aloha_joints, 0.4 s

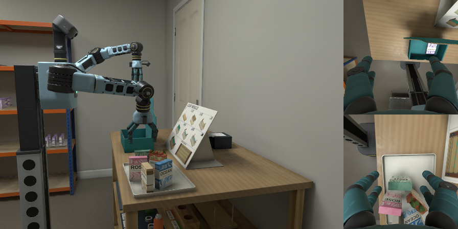R joints 106 90 -114 104 103 -78 13, 401 -411 151, 1 26 -97, 100 -4 0, 88, tips 19 -52 131, 19 52 131, -19 52 131, -19 -51 131. L joints 133 38 -116 83 -58 97 -51, 497 212 391, 0 0 -100, 0 -100 0, 112, tips 19 66 131, 19 -66 131, -19 -66 131, -19 66 131. Torso joints 782. Base. Camera 181 -1482 414, 31 94 -14, 95 -31 1
[2.319, 0.667, -2.016, 1.449, -1.016, 1.698, -0.885, 1.00, 0.019, 0.066, 0.131, 0.019, -0.066, 0.131, -0.019, -0.066, 0.131, -0.019, 0.066, 0.131, 1.849, 1.577, -1.985, 1.813, 1.790, -1.368, 0.231, 0.79, 0.019, -0.052, 0.131, 0.019, 0.052, 0.131, -0.019, 0.052, 0.131, -0.019, -0.051, 0.131, 0.782, 0.000, 0.000, 0.000]

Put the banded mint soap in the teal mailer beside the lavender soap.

[2.319, 0.666, -2.016, 1.449, -1.016, 1.698, -0.884, 1.00, 0.019, 0.066, 0.131, 0.019, -0.066, 0.131, -0.019, -0.066, 0.131, -0.019, 0.066, 0.131, 1.843, 1.595, -1.978, 1.784, 1.794, -1.371, 0.240, 0.78, 0.019, -0.051, 0.131, 0.019, 0.052, 0.131, -0.019, 0.051, 0.131, -0.019, -0.052, 0.131, 0.782, 0.000, 0.000, 0.000]
